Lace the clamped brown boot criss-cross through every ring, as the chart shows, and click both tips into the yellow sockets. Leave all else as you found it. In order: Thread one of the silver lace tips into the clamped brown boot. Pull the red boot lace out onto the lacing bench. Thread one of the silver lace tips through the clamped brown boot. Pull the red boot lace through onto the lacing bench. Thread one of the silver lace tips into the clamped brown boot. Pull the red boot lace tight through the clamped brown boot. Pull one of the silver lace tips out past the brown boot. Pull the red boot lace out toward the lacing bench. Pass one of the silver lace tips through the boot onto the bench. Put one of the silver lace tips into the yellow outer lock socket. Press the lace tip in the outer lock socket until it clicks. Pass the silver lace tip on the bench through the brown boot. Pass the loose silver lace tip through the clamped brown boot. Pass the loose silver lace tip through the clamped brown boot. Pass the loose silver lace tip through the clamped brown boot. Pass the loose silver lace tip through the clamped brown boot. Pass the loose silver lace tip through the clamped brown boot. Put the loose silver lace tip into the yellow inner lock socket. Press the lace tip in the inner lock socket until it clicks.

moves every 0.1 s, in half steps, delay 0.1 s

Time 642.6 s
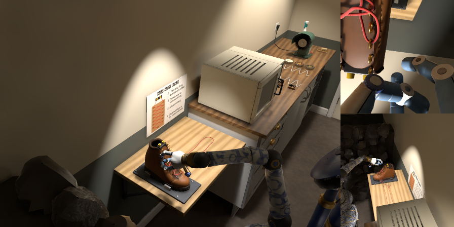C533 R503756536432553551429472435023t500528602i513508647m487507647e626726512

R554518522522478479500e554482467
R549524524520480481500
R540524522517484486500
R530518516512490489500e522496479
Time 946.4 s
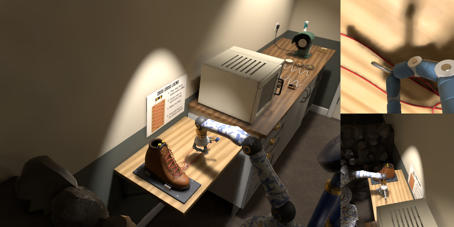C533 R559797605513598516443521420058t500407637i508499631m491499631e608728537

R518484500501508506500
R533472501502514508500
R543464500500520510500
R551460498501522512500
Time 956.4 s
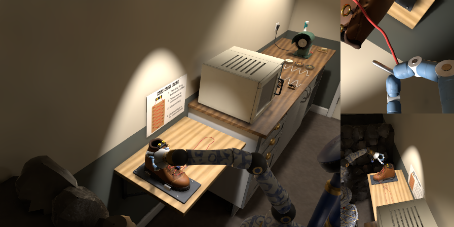C533 R486751531447561560431511428058t500407637i508499631m491500631e600716494

hold
R492498492
R483496479503500503500
R468494458503498505500
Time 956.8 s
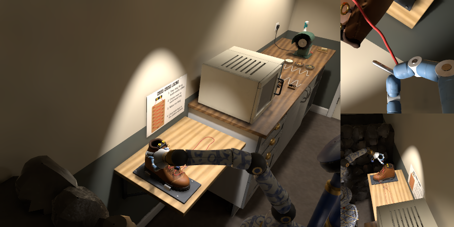C533 R485751530447561560431511428058t500407637i508499631m491500631e600717494

R456492444504496507500
R447492432504496509500
R445490431505498511500
R447490432505496511500
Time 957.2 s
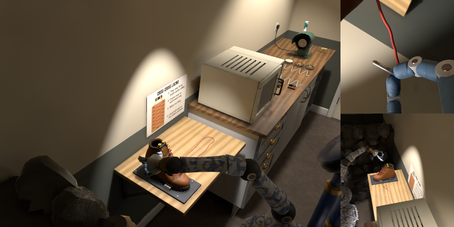C533 R476750518443556560432509427058t500407637i508499631m491500631e593722489

R450492436505496511500
R455492441505496511500
R458492442504496509500
R459492446505494511500
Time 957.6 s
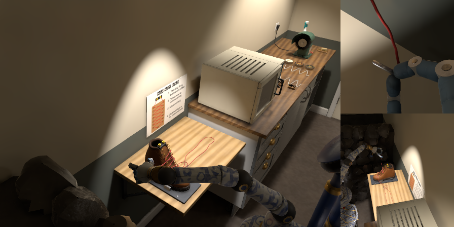C533 R466748505438550560433507426058t500407637i508499631m491500631e584731482

R461494446508492515500
R461494447508490519500
R461492447506486519500
R468496458506488515500
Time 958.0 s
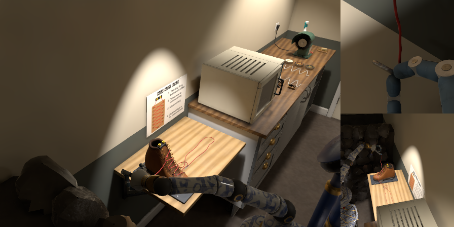C533 R458746494430541559437503422058t500407637i508499631m491500631e579740476

R479496472503492512500
R488498484501494506500
hold
hold
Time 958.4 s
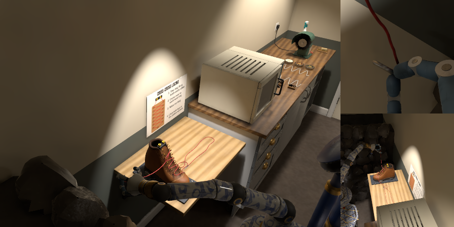C533 R453746488424535555441501419058t500407637i508499631m491500631e578742473

hold
hold
hold
hold
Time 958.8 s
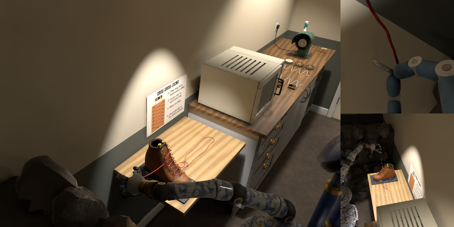C533 R453746489424535555441501419058t500407637i508499631m491500631e578742474

hold
hold
hold
hold
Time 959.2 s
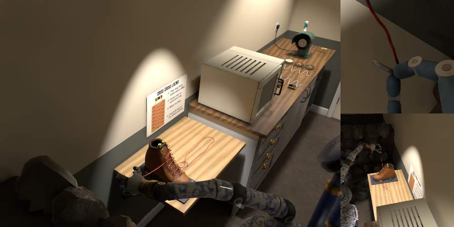C533 R453746489424535555441501419058t500407637i508499631m491500631e578741474

hold
hold
hold
hold
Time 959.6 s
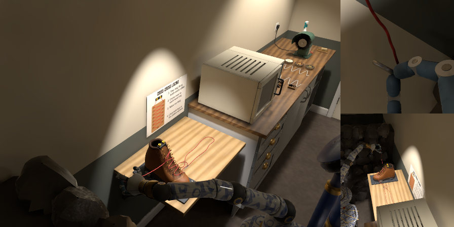C533 R453746489424535555441501419058t500407637i508499631m491500631e578741474

hold
hold
hold
hold
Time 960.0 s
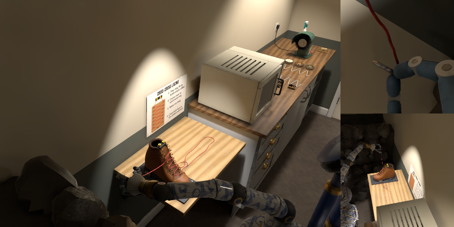C533 R453746489424535555441501419058t500407637i508499631m491500631e578741474

hold
hold
hold
R504488501500498502500
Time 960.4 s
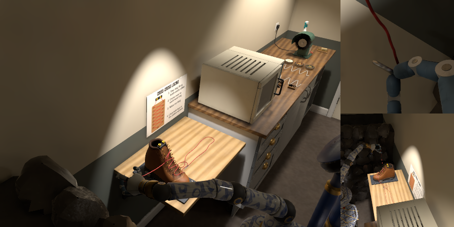C533 R453746489424535555441501419058t500407637i508499631m491500631e578741474

R507472503501494504500
R512446506499488506500
R514426507500484508500
R519412510501482512500
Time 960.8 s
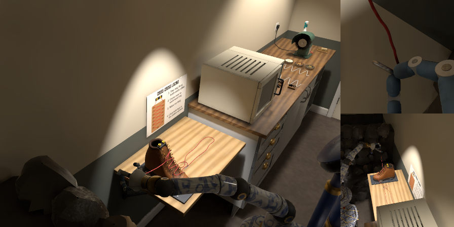C533 R455738489420532551446499416058t500407637i508499631m491500631e581736475

R517410512501480512500
R517412521501480512500
R515414529503480514500
R514418542506480515500
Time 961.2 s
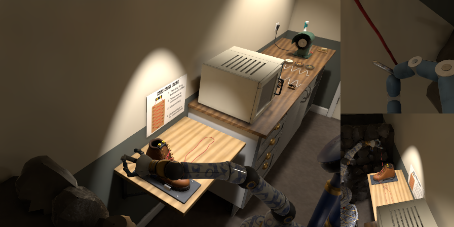C533 R458719492411524540458495409058t500407637i508499631m491500631e590725481

R510422551506482515500
R509428555508482515500
R506438552508484515500
R503464547505488511500
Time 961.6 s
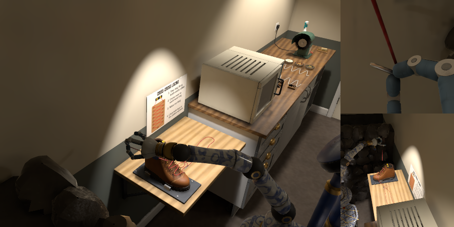C533 R460704502405513529471496404058t500407637i509498630m492499630e597719489

R494496534t500496498
R487530524
R483554516497502497500t500495498
R486566509496504493500t500496498
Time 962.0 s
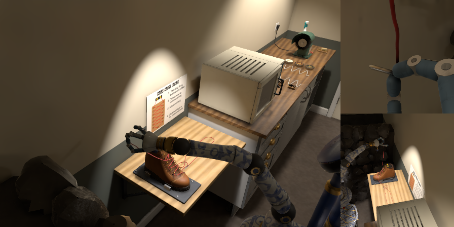C533 R459704509404509525475496403060t500404635i509498630m491500630e598718494

R487570505496506491500
R489568505496508491500
R490568502495510489500
R494568501493512487500
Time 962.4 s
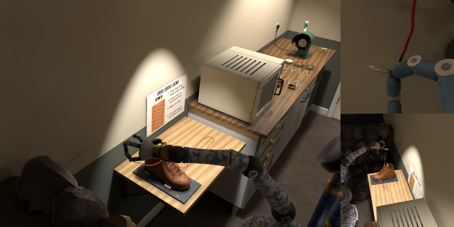C533 R456719510406516529470495405062t500400634i509498630m491500630e596719492

R496568499493514487500
R496568499495514487500e482516492
R495566497497514486500e480518492
R498552500496512491500e482516494
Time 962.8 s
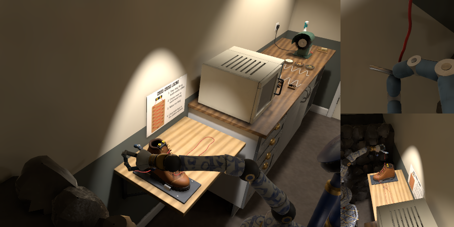C533 R455734510411526537461494408062t500400634i509498630m491500630e592722489

R498538499497508495500e488512493
R500520500499504496500
hold
hold
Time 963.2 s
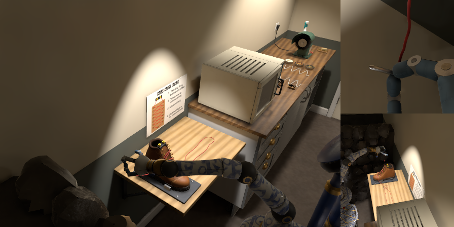C533 R455740510414530541456495410062t500400634i509498630m491500630e590725488

hold
hold
hold
hold
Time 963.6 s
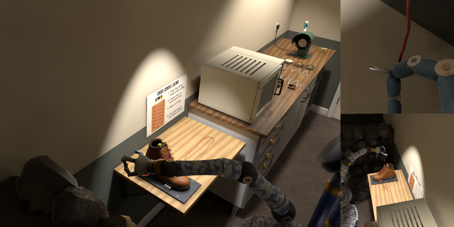C533 R455740510414530541456495410062t500400634i509498630m491500630e590725488

hold
hold
hold
hold
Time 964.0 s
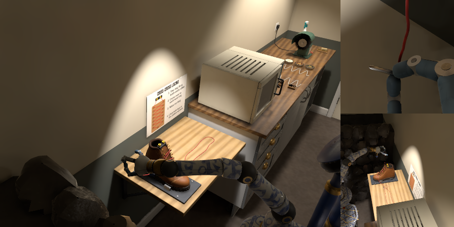C533 R455740510414530541456495410062t500400634i509498630m491500630e590725488

hold
hold
hold
hold
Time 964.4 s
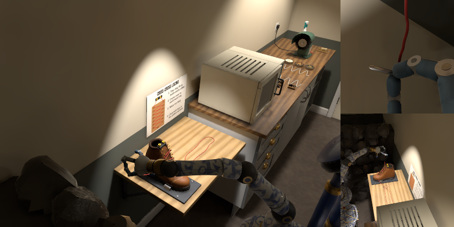C533 R455740510414530541456495410062t500400634i509498630m491500630e590725488

hold
hold
hold
hold
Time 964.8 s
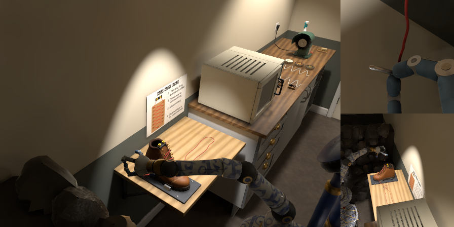C533 R455740510414530541456495410062t500400634i509498630m491500630e590725488

hold
hold
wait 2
R500488500500498502500
R502474500501494504500
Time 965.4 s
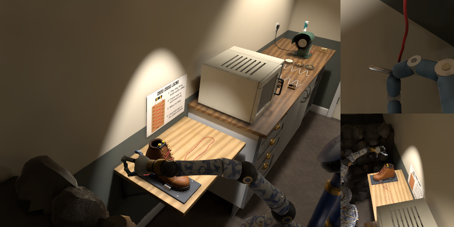C533 R455740510414530541456495410062t500400634i509498630m491500630e590725488

R504452501502490510500
R505434503505484513500
R505420503508482515500
R505416503508482517500
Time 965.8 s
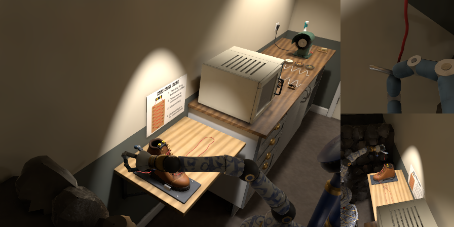C533 R455731510409524535463494407062t500400634i509498630m491500630e593722490

R504414501508484517500
R503416503508484515500
R503418505508486515500
R501422506507488513500
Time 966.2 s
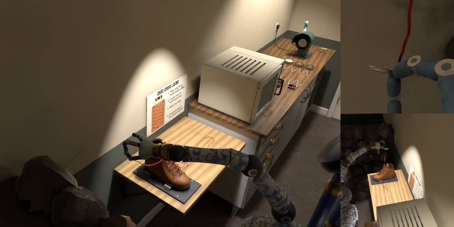C533 R456714510404512525474496403062t500400634i509498630m491500630e596720494

R500424502507490511500
R500430502505492511500
R502446501504494509500
R500464502503496505500
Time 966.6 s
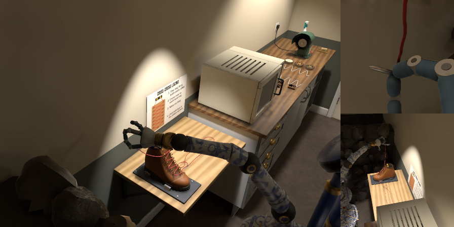C533 R456697511402503518482499402062t500400634i509498630m491500630e595721499

R499482502
hold
hold
hold
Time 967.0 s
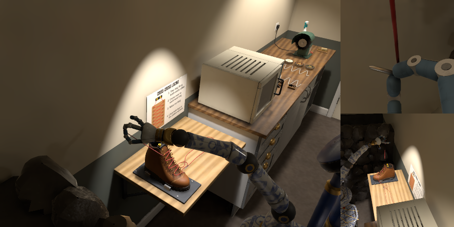C533 R456693511401501517483500401062t500400634i509498630m491500630e593722501

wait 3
R498496499
R497492495
R494492493500500502500
R500500500500500500500
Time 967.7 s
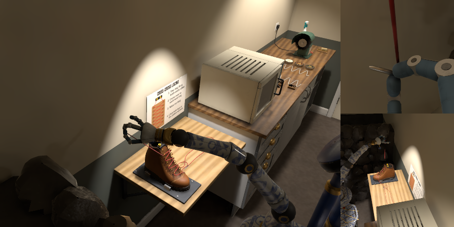C533 R456692511401501517483500401062t500400634i509498630m491500630e592723500

R503502503500500500500
hold
hold
hold
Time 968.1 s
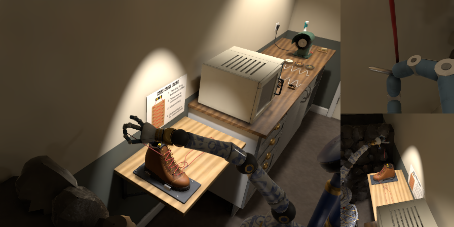C533 R456692511401500517483500401063t500400633i509497630m492500630e593723500

hold
R508506492500502498500
R520512479497504495500
R537522463493508487500
R546532452489512480500
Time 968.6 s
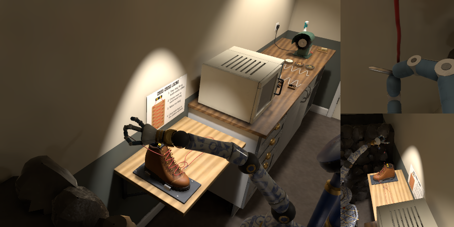C533 R457694509402502518482499402062t500400633i509498630m491500630e595720499

R555538444487514478500
R558540439487516478500
R556544440486516476500
R554548440488516474500
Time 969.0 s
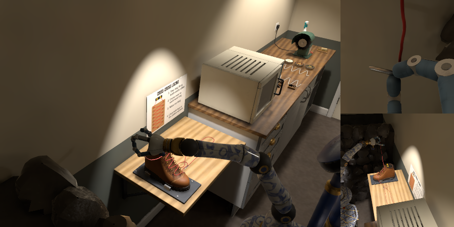C533 R468702498405517526473494404062t500400633i509498630m491500630e605713491

R550554443488514474500
R547558444487514472500
R541564447487512470500
R537568448487512470500
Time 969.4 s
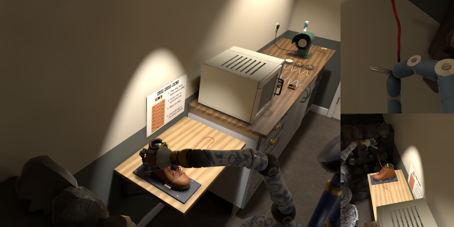C533 R479713487413536533462492408062t500400633i509498630m491500630e610711486

R536568451489512470500
R535568449488512468500
R535570449488512468500
R534570451489512470500
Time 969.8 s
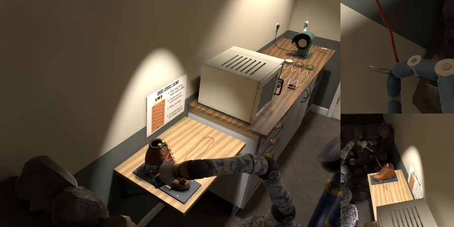C533 R487727476425556537452494412062t500400633i509498630m491500630e608712482

R534566453489512472500
R533562455492512473500
R525548465493510479500
R515532478494506485500
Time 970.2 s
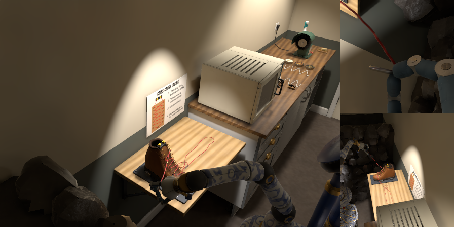C533 R495742467441572538444498417062t500400633i509498630m491500630e603716477

R508516492
hold
R500500500
hold
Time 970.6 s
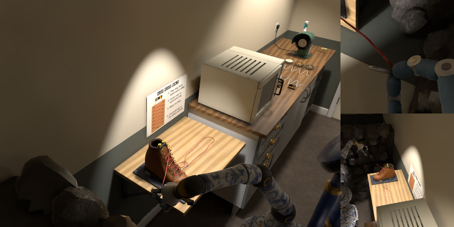C533 R498746464447576538442500419062t500400633i509498630m491500630e601717476

hold
hold
hold
hold
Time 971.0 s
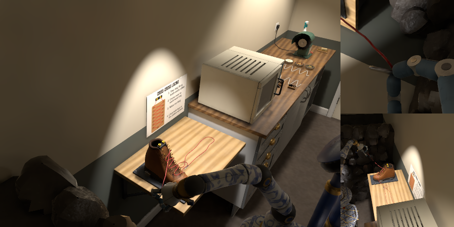C533 R497746464447576538442500419062t500400633i509498630m491500630e601717476

hold
hold
hold
hold
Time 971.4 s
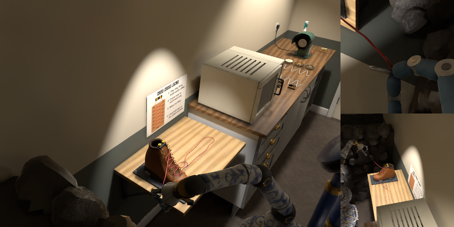C533 R497746464447576538442500419062t500400633i509498630m491500630e601717476

hold
hold
hold
hold
